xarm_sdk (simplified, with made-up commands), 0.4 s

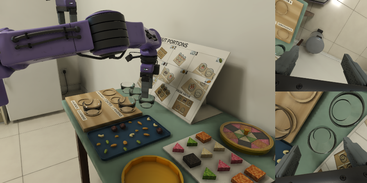R 604 -296 77, 0 0 -100, 86 51 0, 94. L 491 109 303, 0 0 -100, 0 100 0, 94. Base. Camera 4 -787 413, 68 61 -41, 68 -73 3
right.set_servo_cartesian([604.3, -296.1, 76.7, -180.0, -0.1, 120.3])
right.set_gripper_position(850)
left.set_servo_cartesian([491.1, 109.0, 303.4, 180.0, 0.0, -180.0])
left.set_gripper_position(850)
base.move(0.0, 0.0, 0.0)

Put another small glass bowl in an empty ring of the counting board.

right.set_servo_cartesian([607.1, -295.8, 57.7, -180.0, 0.0, 119.8])
right.set_gripper_position(814)
left.set_servo_cartesian([491.5, 108.9, 303.1, 180.0, 0.0, -180.0])
